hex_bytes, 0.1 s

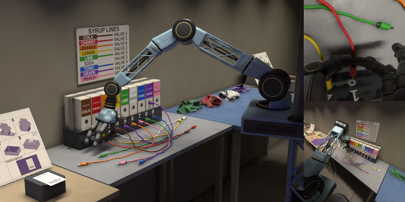R -247 734 2095, -17 98 -12, -61 -21 -77, 0, tips 0 -14 158, 30 94 176, 0 8 161, -30 94 177. Base. Camera 781, 0 24 97, 100 0 0

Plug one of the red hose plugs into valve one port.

7BA7F68017FC83880DFFF8008137F88008008008007E97EB800800800800800800
